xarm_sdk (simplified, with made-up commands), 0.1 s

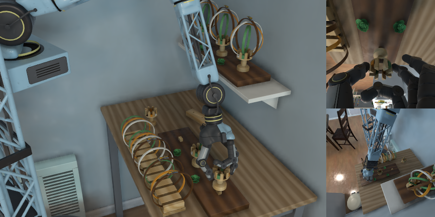R 439 -577 126, -13 -35 -93, 92 -40 2, 57, tips 0 -41 176, 30 66 178, 0 39 180, -30 -25 119. Base. Camera -367 -1114 949, 60 61 -51, 71 -70 0
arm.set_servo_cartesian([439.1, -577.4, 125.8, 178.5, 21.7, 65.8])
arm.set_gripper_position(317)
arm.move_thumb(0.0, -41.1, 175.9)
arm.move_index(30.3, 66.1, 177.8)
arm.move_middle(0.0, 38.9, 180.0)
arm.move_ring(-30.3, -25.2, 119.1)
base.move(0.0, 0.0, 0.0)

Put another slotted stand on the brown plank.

arm.set_servo_cartesian([438.5, -578.2, 123.6, 178.6, 21.8, 65.7])
arm.set_gripper_position(236)
arm.move_thumb(0.0, -34.6, 174.9)
arm.move_index(30.3, 66.4, 177.8)
arm.move_middle(0.0, 30.9, 178.8)
arm.move_ring(-30.3, -25.1, 119.1)
